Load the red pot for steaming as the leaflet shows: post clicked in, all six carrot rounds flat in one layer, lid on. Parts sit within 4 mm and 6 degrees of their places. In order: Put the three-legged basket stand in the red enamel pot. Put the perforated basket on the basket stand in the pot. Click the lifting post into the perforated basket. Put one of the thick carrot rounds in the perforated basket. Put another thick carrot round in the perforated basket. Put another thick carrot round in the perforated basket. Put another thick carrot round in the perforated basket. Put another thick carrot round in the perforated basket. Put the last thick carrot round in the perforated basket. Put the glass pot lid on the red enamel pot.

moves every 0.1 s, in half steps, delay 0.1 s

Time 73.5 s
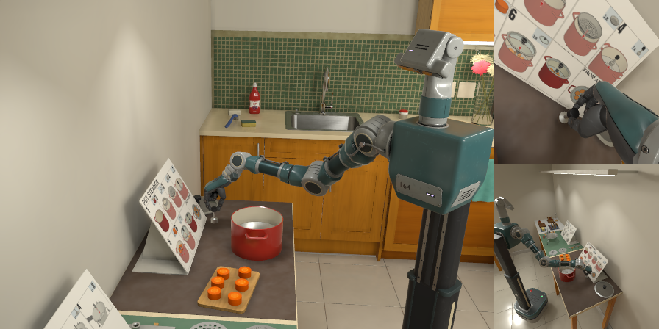C521 R473704688500600500400500508006t515532624i516563625m506544567r490540559l479540554e568658646

R535412466500480500500
R548420455500478498500m500500497l500501498
R560432443500478498500m500501498r499501499
R568448437500478498500e547520496
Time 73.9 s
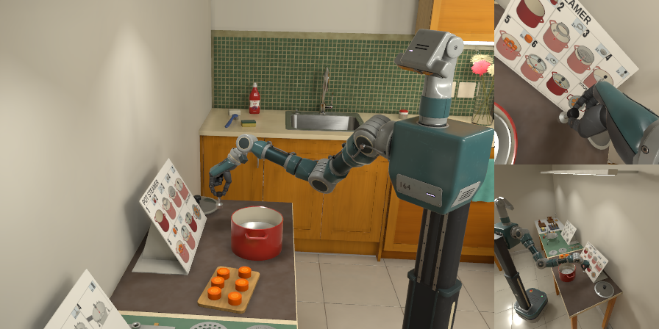C521 R481686681500600501400500493006t515532624i516563625m507544564r491541557l478541552e577659648

R575462431498478499500
R579474428498478499500m500501499r500501499l500501499
R580486426498478499500
R576496427498480499500
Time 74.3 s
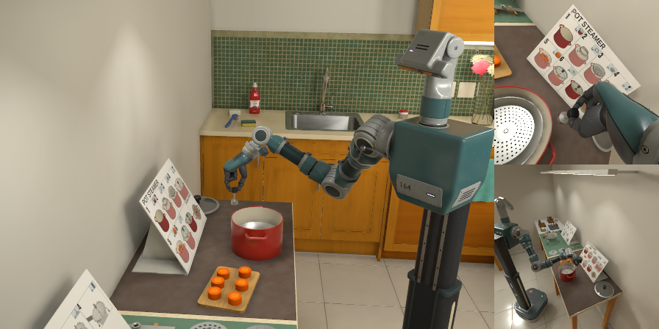C521 R497679666500600501403500477007t515532624i516563625m507545563r490542556l478542551e590665645

R571502432498482499500
R562510443500486498500
R548518455500490500500
R529532470
